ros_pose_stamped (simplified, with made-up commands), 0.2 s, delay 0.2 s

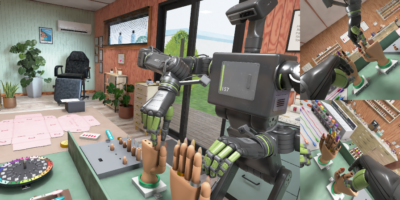R 528 51 994, 2 3 -100, 93 36 3, 15, tips 15 26 124, 15 68 125, 7 43 71, -10 40 62, -22 40 55. L 451 177 940, 63 -19 -75, -72 21 -66, 8, tips 15 -36 124, 21 -58 125, 4 -58 125, -12 -58 122, -28 -60 109. Camera 858 461 1218, -57 -80 -21, -82 57 6
right_pose: {position: {x: 0.5278, y: 0.0514, z: 0.9942}, orientation: {x: -0.566, y: -0.824, z: -0.020, w: 0.001}}
right_gripper: {position: 0.0150}
right_thumb: {thumb_x: 0.0150, thumb_y: 0.0255, thumb_z: 0.1244}
right_index: {index_x: 0.0154, index_y: 0.0681, index_z: 0.1254}
right_middle: {middle_x: 0.0066, middle_y: 0.0430, middle_z: 0.0708}
right_ring: {ring_x: -0.0097, ring_y: 0.0399, ring_z: 0.0619}
right_little: {little_x: -0.0218, little_y: 0.0396, little_z: 0.0551}
left_pose: {position: {x: 0.4514, y: 0.1771, z: 0.9400}, orientation: {x: -0.560, y: 0.749, z: -0.285, w: 0.210}}
left_gripper: {position: 0.0077}
left_thumb: {thumb_x: 0.0148, thumb_y: -0.0358, thumb_z: 0.1242}
left_index: {index_x: 0.0210, index_y: -0.0584, index_z: 0.1250}
left_middle: {middle_x: 0.0041, middle_y: -0.0585, middle_z: 0.1253}
left_ring: {ring_x: -0.0125, ring_y: -0.0585, ring_z: 0.1219}
left_little: {little_x: -0.0278, little_y: -0.0605, little_z: 0.1090}

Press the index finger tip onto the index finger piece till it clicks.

right_pose: {position: {x: 0.5274, y: 0.0465, z: 1.0207}, orientation: {x: -0.567, y: -0.823, z: -0.020, w: 0.000}}
right_gripper: {position: 0.0129}
right_thumb: {thumb_x: 0.0150, thumb_y: 0.0267, thumb_z: 0.1245}
right_index: {index_x: 0.0153, index_y: 0.0670, index_z: 0.1252}
right_middle: {middle_x: 0.0062, middle_y: 0.0434, middle_z: 0.0741}
right_ring: {ring_x: -0.0097, ring_y: 0.0399, ring_z: 0.0658}
right_little: {little_x: -0.0210, little_y: 0.0392, little_z: 0.0591}
left_pose: {position: {x: 0.4513, y: 0.1772, z: 0.9399}, orientation: {x: -0.560, y: 0.749, z: -0.284, w: 0.210}}
left_gripper: {position: 0.0075}
left_thumb: {thumb_x: 0.0146, thumb_y: -0.0355, thumb_z: 0.1237}
left_index: {index_x: 0.0210, index_y: -0.0585, index_z: 0.1250}
left_middle: {middle_x: 0.0041, middle_y: -0.0584, middle_z: 0.1259}
